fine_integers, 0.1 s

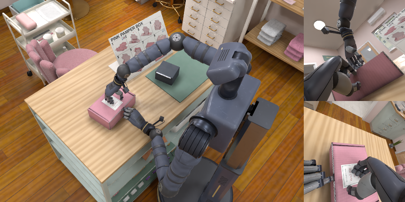R 596 55 939, -16 -17 -97, 66 71 -23, 37, tips 15 21 124, 22 73 125, 4 72 125, -12 73 122, -27 75 109. L 522 73 900, 90 -5 -44, -44 3 -90, 11, tips 15 -29 124, 15 -66 126, 6 -44 74, -10 -40 66, -22 -40 59. Base. Camera -40 767 2233, 29 -51 -81, -85 -53 3
59564,5481,93888,-11134,-28278,3359,3653,1475,2096,12444,2153,7268,12528,417,7230,12528,-1243,7266,12199,-2723,7473,10902,52230,7295,89953,-14990,15861,-9898,1062,1517,-2914,12418,1502,-6564,12594,622,-4389,7410,-1009,-4029,6578,-2153,-3954,5922,0,0,0

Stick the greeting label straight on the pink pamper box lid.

58088,5450,93578,-11093,-28226,3484,3702,1492,2057,12445,2181,7340,12554,413,7310,12509,-1241,7272,12195,-2723,7460,10902,52419,7344,89944,-15032,15854,-9886,1275,1502,-2920,12417,1415,-7045,12665,614,-4337,7372,-1015,-4024,6542,-2073,-3957,5878,-5,1,2
